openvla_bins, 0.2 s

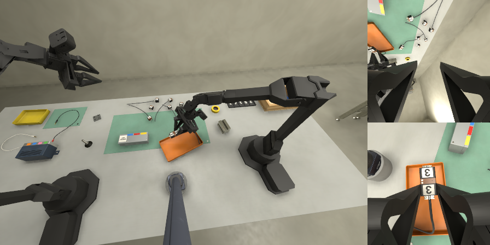R -32 47 610, -45 70 56, -46 -72 52, 24. L -332 -178 470, 49 -3 87, -42 -88 20, 38. Camera 655, 0 -56 -83

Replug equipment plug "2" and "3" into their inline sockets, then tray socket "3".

124 149 147 134 129 126 73 128 128 128 128 128 128 146
